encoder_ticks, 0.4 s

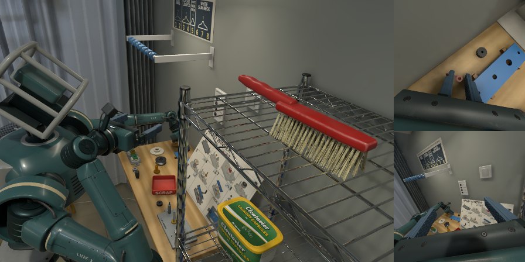R joints 75 31 -9 142 -106 88 41, 325 -84 499, 63 77 -7, 77 -63 0, 110. L joints 52 57 -43 49 -86 68 -59, 571 517 24, 43 -32 -85, -60 -80 0, 24. Torso joints 401. Base. Camera 332 -787 850, 19 86 -47, 98 -19 5
2906,2401,1947,3662,841,3047,2516,110,2635,2701,1556,2605,1069,2821,1380,24,401,0,0,2048

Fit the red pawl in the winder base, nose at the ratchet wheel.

2906,2401,1947,3662,841,3047,2517,110,2634,2702,1557,2608,1070,2820,1381,0,401,0,0,2048
